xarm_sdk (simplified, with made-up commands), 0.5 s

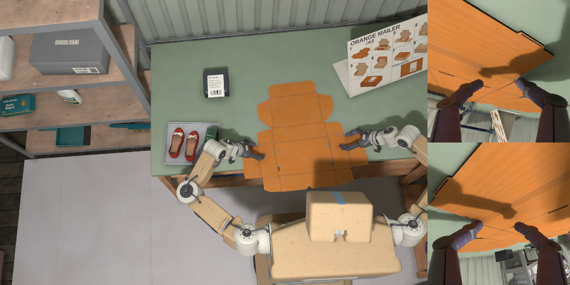R 474 -190 802, 25 60 -76, -79 58 19, 50, tips 0 -34 147, 0 33 147. L 459 204 802, 18 -61 -77, 84 50 -20, 52, tips 0 36 146, 0 -33 147. Base. Camera -107 270 2620, 32 7 -94, -5 -99 -9
right.set_servo_cartesian([474.3, -190.4, 802.5, 165.8, 38.1, -134.9])
right.set_gripper_position(340)
right.move_thumb(0.0, -33.9, 146.7)
right.move_index(0.0, 33.1, 146.7)
left.set_servo_cartesian([458.7, 204.4, 802.5, -165.8, 37.1, 129.3])
left.set_gripper_position(352)
left.move_thumb(0.0, 35.9, 146.0)
left.move_index(0.0, -32.8, 146.7)
base.move(0.0, 0.0, 0.0)

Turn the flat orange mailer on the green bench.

right.set_servo_cartesian([471.4, -190.5, 812.1, 165.1, 37.5, -135.0])
right.set_gripper_position(356)
right.move_thumb(0.0, -36.3, 145.8)
right.move_index(0.0, 35.7, 146.7)
left.set_servo_cartesian([458.8, 202.7, 809.0, -164.7, 36.9, 129.9])
left.set_gripper_position(367)
left.move_thumb(0.0, 38.7, 147.3)
left.move_index(0.0, -35.0, 146.7)
base.move(0.0, -0.1, 0.0)
